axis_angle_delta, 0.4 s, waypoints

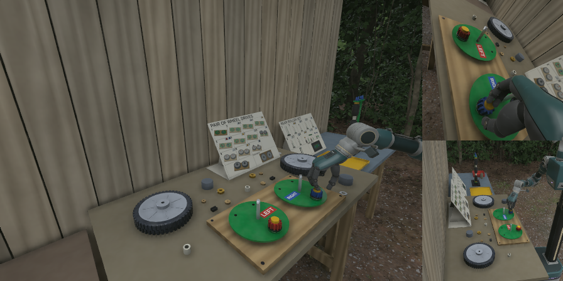R 378 -67 88, 2 1 -100, 70 71 2, 25, tips 15 25 125, 24 65 124, 6 66 124, -10 40 66, -21 39 58. Base. Camera 78 643 501, 77 -56 -31, -60 -80 -5

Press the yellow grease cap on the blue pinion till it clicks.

position: -0.3 -0.2 -1.6; rotation: -0.84 0.55 -0.01 1.2; gripper: 3.0; thumb: 0.0 -0.1 0.0; index: -0.1 0.6 0.2; middle: 0.0 0.5 0.2; ring: 0.0 0.0 0.0; little: 0.0 0.0 0.1
base: 0.0 0.0 0.0
